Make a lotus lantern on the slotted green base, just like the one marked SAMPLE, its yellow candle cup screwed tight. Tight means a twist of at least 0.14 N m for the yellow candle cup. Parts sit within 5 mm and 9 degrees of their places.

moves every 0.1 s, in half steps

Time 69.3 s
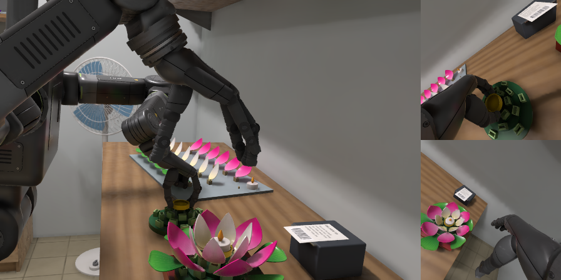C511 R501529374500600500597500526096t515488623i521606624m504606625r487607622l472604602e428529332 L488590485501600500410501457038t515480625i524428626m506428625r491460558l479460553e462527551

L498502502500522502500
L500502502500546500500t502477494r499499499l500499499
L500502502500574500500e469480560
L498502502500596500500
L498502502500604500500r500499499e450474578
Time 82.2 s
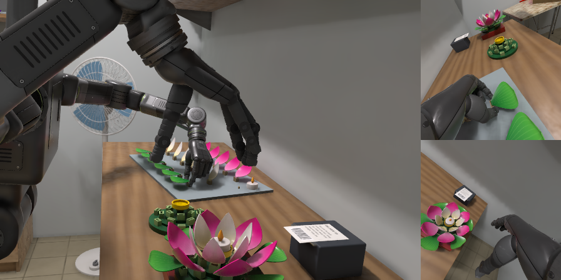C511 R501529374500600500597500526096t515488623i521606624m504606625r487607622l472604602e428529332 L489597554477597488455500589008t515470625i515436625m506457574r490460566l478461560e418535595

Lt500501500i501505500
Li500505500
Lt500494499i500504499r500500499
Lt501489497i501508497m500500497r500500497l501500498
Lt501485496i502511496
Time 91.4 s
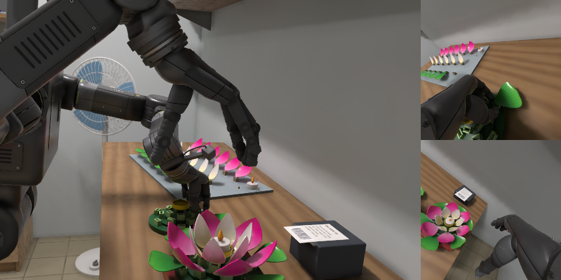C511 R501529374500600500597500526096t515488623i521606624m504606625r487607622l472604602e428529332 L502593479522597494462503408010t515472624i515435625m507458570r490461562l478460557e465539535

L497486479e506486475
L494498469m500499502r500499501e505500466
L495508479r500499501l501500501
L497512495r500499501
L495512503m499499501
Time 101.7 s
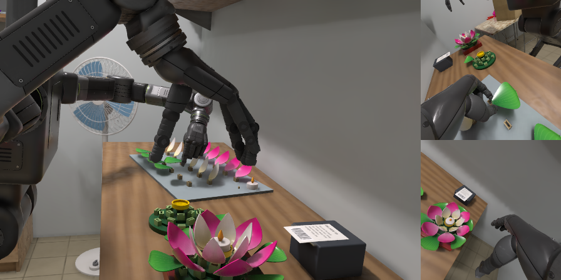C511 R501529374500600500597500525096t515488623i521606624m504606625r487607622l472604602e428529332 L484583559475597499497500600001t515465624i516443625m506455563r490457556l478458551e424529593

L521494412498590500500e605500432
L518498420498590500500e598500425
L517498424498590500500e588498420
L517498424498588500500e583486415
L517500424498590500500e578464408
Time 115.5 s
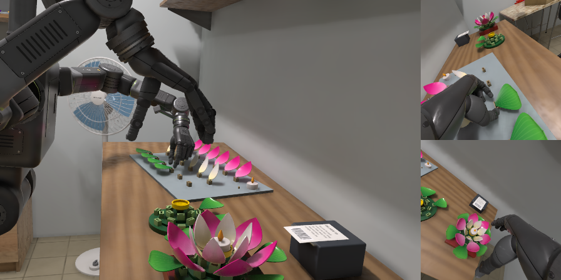C511 R487529403500600500597500526096t515488623i521606624m504606625r487607622l472604602e414529361 L472594590477597488455500589015t515475624i515432625m507457574r490459566l479461559e403523626

L490522497
L492516497
L494510497
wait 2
Lt500499500i500502500
Lt500496500i500504500
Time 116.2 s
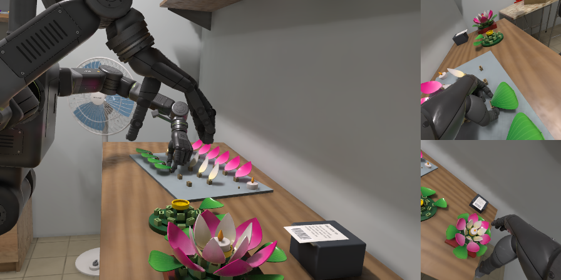C511 R487529403500600500597500526096t515488623i521606624m504606625r487607622l472604602e414529361 L471597589477597488455500589015t515475624i515432625m507457574r490459566l479461559e403524626

hold
Li500504500
Lt500497500i500504500
Li500504500
Lt499497500i500504500
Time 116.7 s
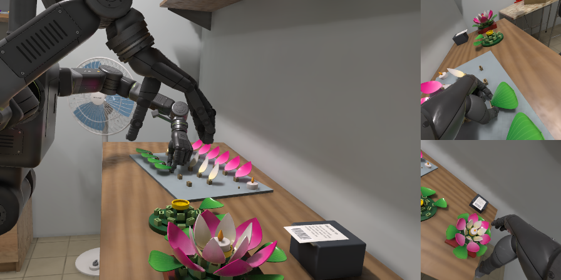C511 R487529403500600500597500526096t515488623i521606624m504606625r487607622l472604602e414529361 L471597589477597488455500589008t516470624i516438625m507457574r490459566l479461559e403524626

Lt499502500i500505500
Lt500498499i500503499
Lt501492498i501507497m500500498r500500498l500500498
Lt501487497i502511496m500500497r500500497
Li502511496m500500497l501500497
Li502512496m500500497r500500497
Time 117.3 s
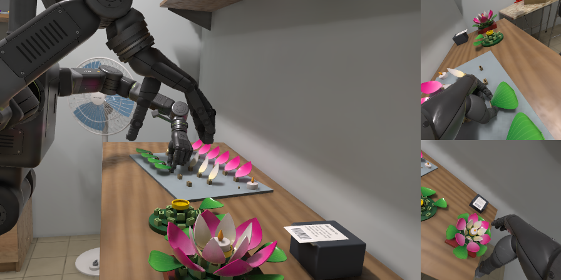C511 R487529403500600500597500526096t515488623i521606624m504606625r487607622l472604602e414529361 L471597589477597488455500589005t515469624i516440625m507457571r490460563l479461557e403524626

L500496502m500500497r500500497l501499497
Lm500500497
L502494502m500500497r500500497l500500498
L502494502m500500497l500500498
L502492502m500500497r500499497l500500498
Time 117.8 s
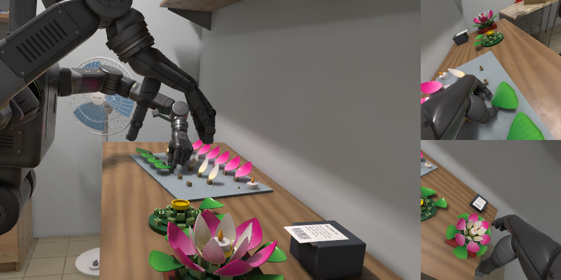C511 R487529403500600500597500526096t515488623i521606624m504606625r487607622l472604602e414529361 L471597590477597488455500589005t515469624i516440625m507456567r491460559l479460553e403524626

L504492503
Lm500500497l500499499
L502500502i501506498m500499498r499499499l500499499
Lt500490497i501507498r499499499
L500498502l500499499
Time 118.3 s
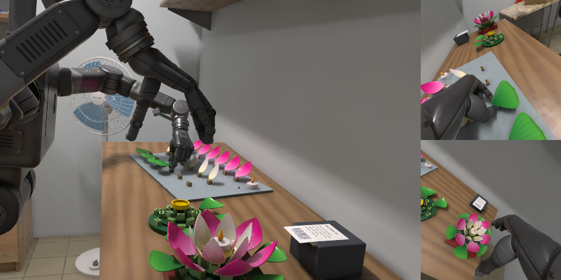C511 R487529403500600500597500526096t515488623i521606624m504606625r487607622l472604602e414529361 L472596590477597488455500589001t516466623i516444624m507456563r490458557l479459552e403524626

L500496502i501508498r500499499
L500494502
L500488500i502510496m500499499r500499499
L500482500
L500476502
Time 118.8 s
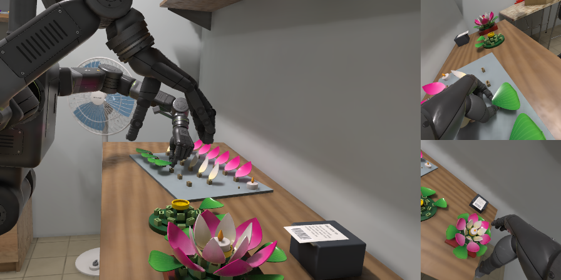C511 R487529403500600500597500526096t515488623i521606624m504606625r487607622l472604602e414529361 L472593590477597488455500589001t515466623i517443624m507455562r490457556l478458551e403523626

L498474502e494484501
L498482500t502490497i501510497
hold
hold
hold
hold
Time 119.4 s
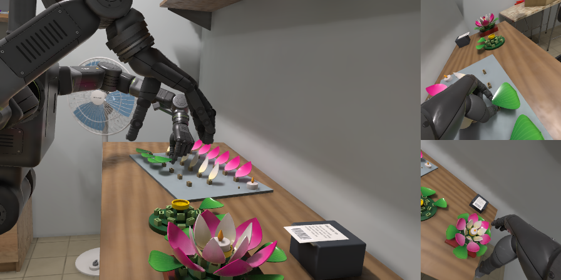C511 R487529403500600500597500526096t515488623i521606624m504606625r487607622l472604602e414529361 L472591590477597488455500589001t515466623i516443625m507455562r490457556l478458551e402521626

hold
L500498500
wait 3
L500486498t502488496i502511496
L499472490500502498500
L500460456500510498500
L500460417498518500500e522476489
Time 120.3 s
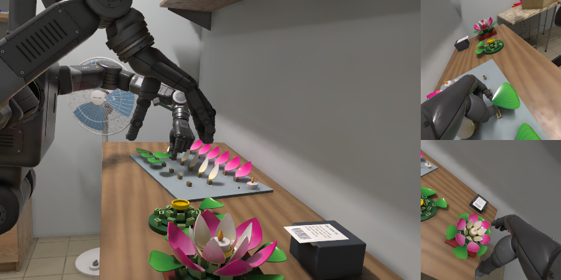C511 R487529403500600500597500526096t515488623i521606624m504606625r487607622l472604602e414529361 L472585584477597489459501591001t516465623i516443625m507455562r490457556l478458551e402520626

L502468389498524500500
L502482375498526498500
L503492371498528498500e566494465
L502498373496530497500e571494458
L501498371496534497500e578500449
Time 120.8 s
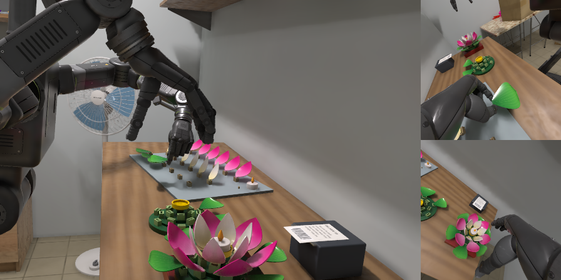C511 R487529403500600500597500526096t515488623i521606624m504606625r487607622l472604602e414528361 L472582551476597494483502599001t516465623i516443625m507455562r490457556l478458551e417516618

L500500373496534497500e579504441
L500500375496534497500e578504433
L500500375496532497500e575506426
L500502375496532499500e575512416
L502504375496530499500e572514405
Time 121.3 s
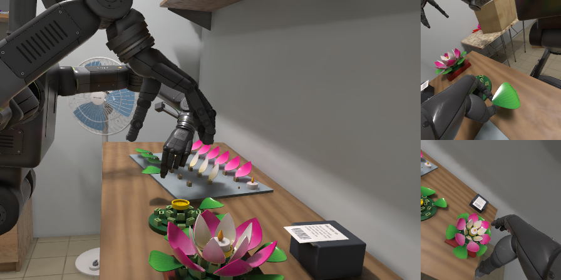C511 R487529403500600500597500525096t515488623i521606624m504606625r487607622l472604602e414529361 L472582518476597499514505599001t516465623i516443625m507455562r490457556l478458551e437518599

L500508377496528499500e565518400
L499518379496526497500e557540399
L499532397496522497500
L499544423496518499500
L498538457
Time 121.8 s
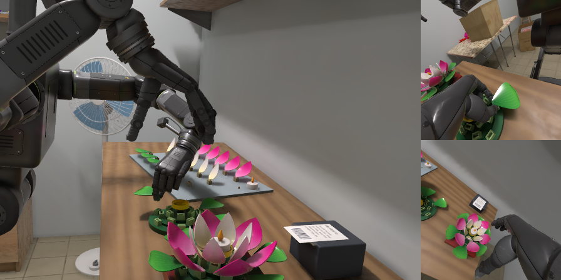C511 R487529403500600500597500525096t515488623i521606624m504606625r487607622l472604602e414529361 L472590492476597501534507594001t516465623i516443625m507455562r490457556l478458551e450527575

L498524488
L500510502
hold
hold
hold
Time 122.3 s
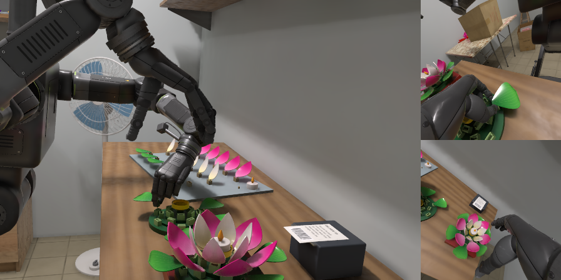C511 R487529403500600500597500526096t515488623i521606624m504606625r487607622l472604602e414529361 L472592491476597501534508594001t516465623i516443625m507455562r490457556l478458551e450530573

hold
hold
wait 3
L498500502
L496502501496500501500
L496504501
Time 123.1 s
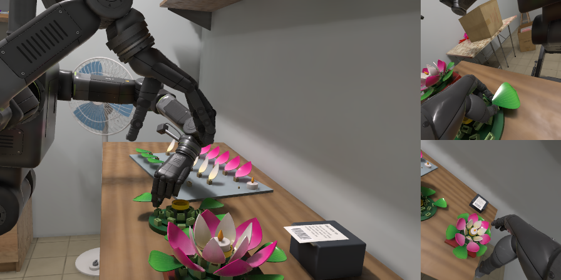C511 R487529403500600500597500526096t515488623i521606624m504606625r487607622l472604602e414529361 L472593491476597499534509594001t516465623i516443625m507455562r490457556l478458551e450530573

L496506501
L498506502
L498506502
hold
L498502500
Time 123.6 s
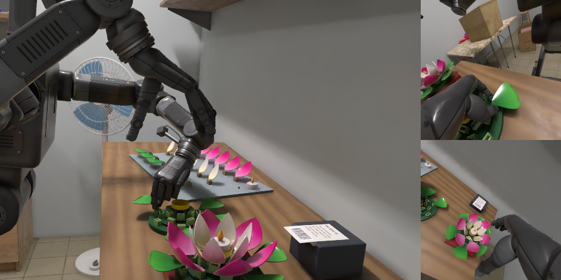C511 R487529403500600500597500526096t515488623i521606624m504606625r487607622l472604602e414529361 L472594491476597499534509594001t516465623i516443625m507455562r490457556l478458551e450532573

L500502500
L502502500
L502502500
L500502500
L500502502
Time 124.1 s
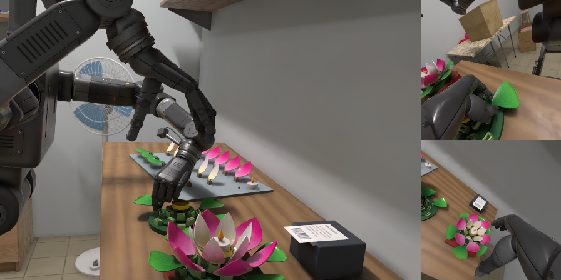C511 R487529403500600500597500526096t515488623i521606624m504606625r487607622l472604602e414529361 L472595491476597499534509594001t516465623i516443625m507455562r490457556l478458551e450533573

hold
hold
Lt501490497i501509497
Lt500496499i500503499
Lt500501500i500499500
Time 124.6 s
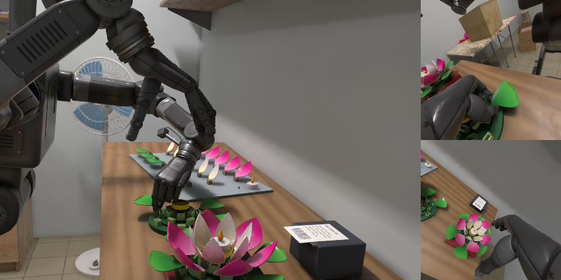C511 R487529403500600500597500526096t515488623i521606624m504606625r487607622l472604602e414529361 L472595491476597499534509594002t516465623i516442625m507455562r490457556l478458551e450533573

Li500499500
Lt500502500i500499500
Lt500503500i500498500
Lt500504500i500497499
Lt500504500
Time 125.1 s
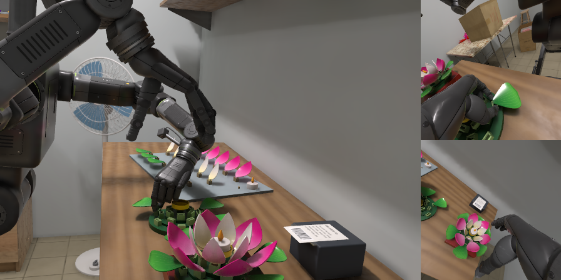C511 R487529403500600500597500525096t515488623i521606624m504606625r487607622l472604602e414529361 L472596491476597499534509594007t516469623i516439625m507455562r490457556l478458551e450533573

Li500499500
Li500498501m500500502r500501502l500501502
Lt499500501i499497501m500503505r500502506l500502505
L500490500t499501501m500501505r500501505l500501504
L500482500m499501507r500501503
L500478500r500500502l500500502
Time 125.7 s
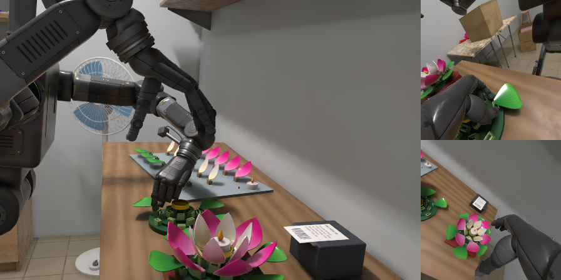C511 R487529403500600500597500526096t515488623i521606624m504606625r487607622l472604602e414529361 L473594491476597499534509594010t515471624i515435625m507456568r490459561l478460555e450532573

L499480504m499499504r500500502
L501486518m500500502r500500502e499488508
L503492537m500500502r500500502l501500502e495492520
L503502533m500500502r500500502e493500517
L502510514m500500502r500500502e497508504
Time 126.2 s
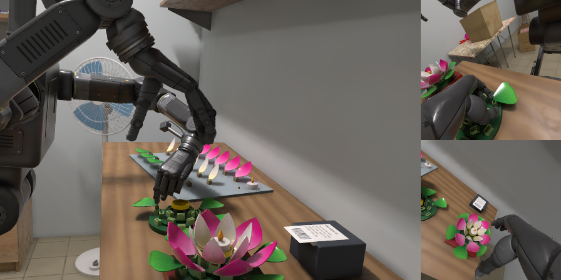C511 R487529403500600500597500526096t515488623i521606624m504606625r487607622l472604602e414528361 L474592496476597499534509594011t515472624i515435625m506457573r490459564l478460558e449530576

L502512500l500500501e503508490
L500512498r500501501e503508490
L498508500i500499500r500501501l500501501e501506496
Le500502498
hold
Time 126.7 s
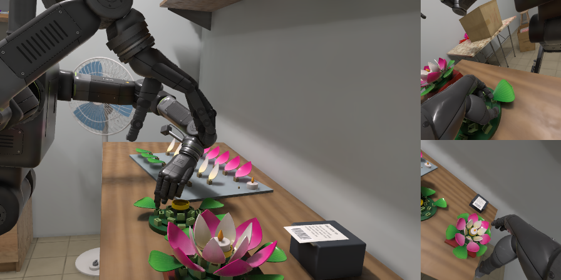C511 R487529403500600500597500525096t515488623i521606624m504606625r487607622l472604602e414529361 L474594496476597499534509594011t515472624i515435625m506457574r490460566l478461559e449532575

hold
hold
L500488502
L499474504t500503500i500497500
L497452520500496500500
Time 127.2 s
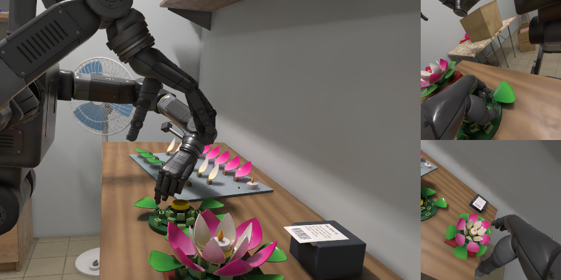C511 R487529403500600500597500526096t515488623i521606624m504606625r487607622l472604602e414528361 L474591496476597499533509594013t515473624i515433625m506457574r490460566l478461560e449531576

L494438542500492500500e485458544
L490442581500486500500e469454574
L485460615502480500500e449468598
L485476633504476501500e434478606
L484488637504474501500e427484599
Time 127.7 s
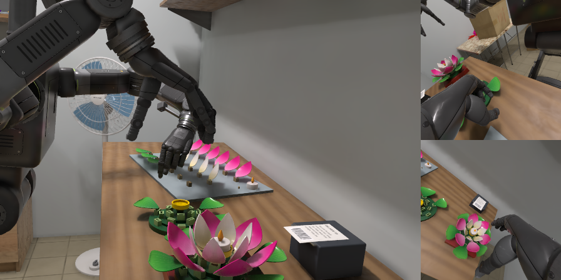C511 R487529403500600500597500526096t515488623i521606624m504606625r487607622l472604602e414528361 L472580522477597497518508598015t515475624i515432625m506457574r490460566l478461560e439522597

L484494635504472503500e420488591
L484496635504470503500e415492583
L484496635504470503500e408494576
L484496635504470503500e410492564
L484496635504470503500e416496552
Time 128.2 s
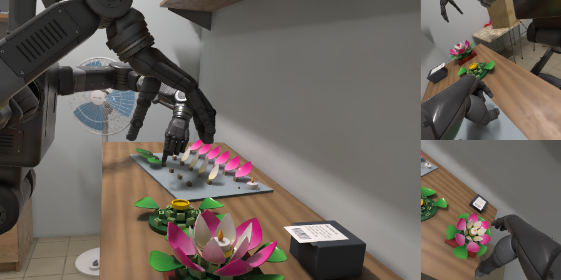C511 R487529403500600500597500526096t515488623i521606624m504606625r487607622l472604602e414528361 L468580556476597493490505599015t515475624i515432625m506457574r490460566l478461560e417520618

L486496637506468503500e414502546
L486498637506470503500e420502537
L484500635504472503500e429500528
L484504635504474503500e438504521
L487510631504476503500e456506514
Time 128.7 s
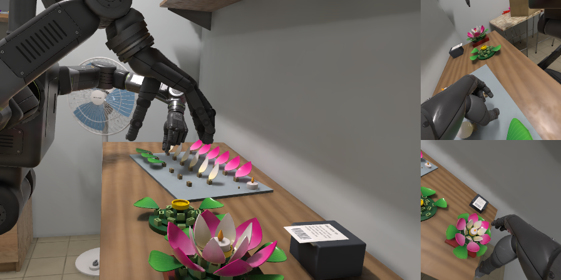C511 R487529403500600500597500526096t515488623i521606624m504606625r487607622l472604602e414529361 L465580592477597490465501594015t515475624i515432625m506457574r490460566l478461560e397520628

L489526618504480503500e473510508
L490538596502484500500e481516505
L492540557502490500500e493516503
L499530524
hold
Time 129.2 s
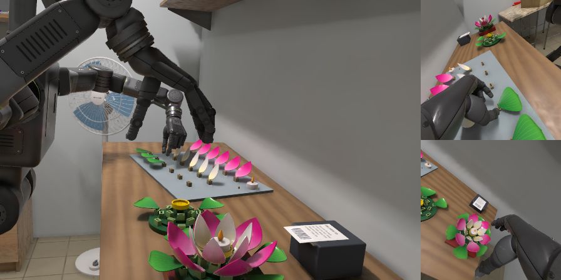C511 R487529403500600500597500526096t515488623i521606624m504606625r487607622l472604602e414529361 L463588609477597488455500589015t515475624i515432625m506457574r490460566l478461560e393523629

L500506498
hold
hold
hold
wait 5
L498514500500498502500
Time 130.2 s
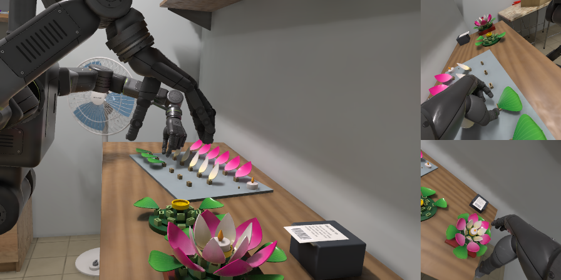C511 R487529403500600500597500526096t515488623i521606624m504606625r487607622l472604602e414529361 L464589608478597489455500589015t515475624i515432625m506457574r490460566l478461560e393524629

L498528500
L496534499
L494530497
L492524497
L492516497500498500500
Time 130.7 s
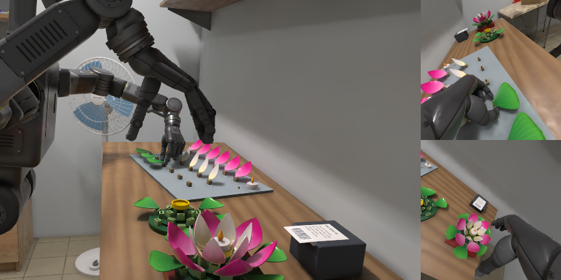C511 R487529403500600500597500526096t515488623i521606624m504606625r487607622l472604602e414529361 L462596608477597488455500589015t515475624i515432625m506457574r490460566l478461560e394527629

L494508497
hold
hold
Lt500497500i500502500
Lt500495500i500505500
hold
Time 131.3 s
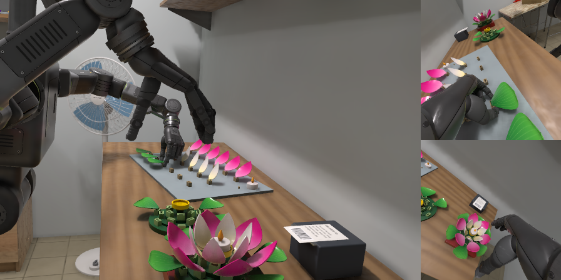C511 R487529403500600500597500526096t515488623i521606624m504606625r487607622l472604602e414529361 L462597607477597488454500589011t515471624i515434625m506457574r490460566l478461560e393527629

Lt500496500i500505500
Lt500496500i500505500
Lt500501500i500505500
Lt500499500i500501500
Lt500495498i501505498m500500499r500500499l501500499
Lt501489497i502510497m500500497r500500497l501500497
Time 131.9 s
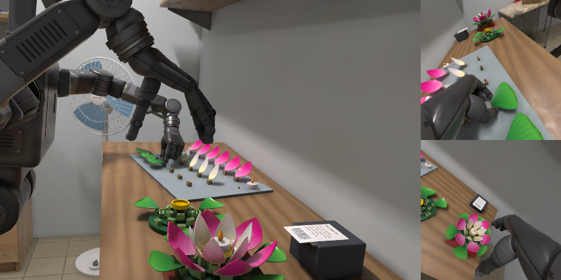C511 R487529403500600500597500526096t515488623i521606624m504606625r487607622l472604602e414529361 L462597607477597488454500589007t515470624i516439626m506457574r490460566l479461559e393527629

Lt501486496i502512496
Lt501488497m500500497r500500497l501500497
L500498500t501490498i501510497m500500497r500500497l501499497
L500496502t500494499i500506498m500500497
L502494502t500495499i500505499m500500497r500500497l500500498
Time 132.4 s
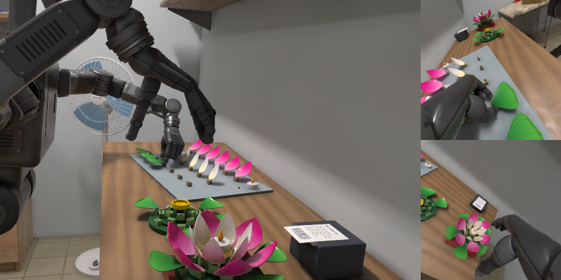C511 R487529403500600500597500526096t515488623i521606624m504606625r487607622l472604602e414529361 L462597607477597488454500589005t515468624i516439625m506456569r490460561l479460555e393527629

Lm500500497r500499498l500499498
L504494503
Li501505498
L502498502t500495499i501506498r499499499
L502498502
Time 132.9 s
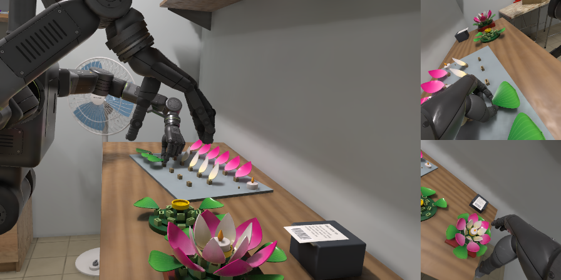C511 R487529403500600500597500526096t515488623i521606624m504606625r487607622l472604602e414529361 L462596608477597488454500589002t516466624i516442625m506456566r490459559l479459553e393527629

hold
Lr500499500
L500496500
L500492500
L500488500
